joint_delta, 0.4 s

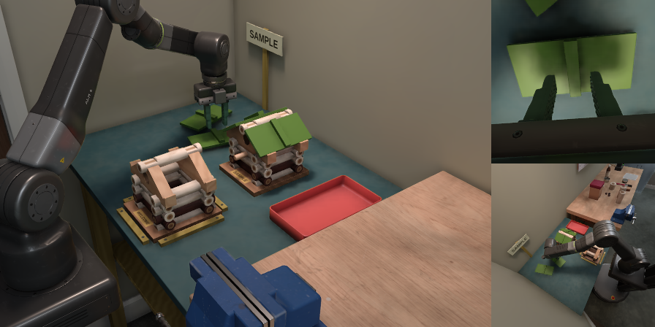R joints -26 54 60 0 66 -49, 658 215 65, 0 0 -100, 96 -26 0, 38. Torso joints 447. Base. Camera -93 -884 743, 52 67 -52, 79 -62 -1

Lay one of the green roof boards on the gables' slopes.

R501506503500491500500 B500500500
